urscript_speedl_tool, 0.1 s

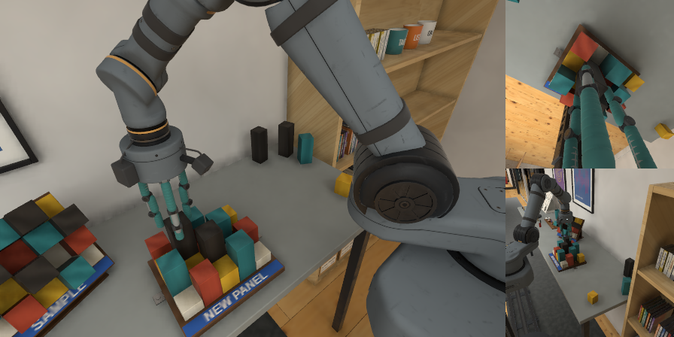R -181 394 382, -2 100 0, -44 -1 90, 51. Base. Camera 557, -3 57 82, 100 5 0

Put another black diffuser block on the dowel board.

speedl(in_tool([-0.002, 0.000, 0.046, 0.00, 0.00, 0.00]), a=5)
rq_move(191)
set_base([0.000, 0.000, 0.00])
